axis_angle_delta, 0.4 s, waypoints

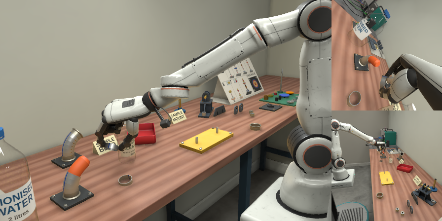R 585 314 133, 45 -1 -89, 62 72 31, 24, tips 21 35 176, 21 98 178, 9 64 89, -14 61 80, -31 59 72. Base. Camera -172 864 525, 65 -70 -29, -74 -67 -4

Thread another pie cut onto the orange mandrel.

position: 0.7 1.9 0.5; rotation: 0.54 0.14 -0.83 6.5; gripper: 0.9; thumb: 0.1 1.2 -0.3; index: 0.2 -1.3 -0.3; middle: 0.0 0.0 0.0; ring: 0.0 0.0 0.0; little: 0.1 0.0 0.0
base: 0.0 0.0 0.0
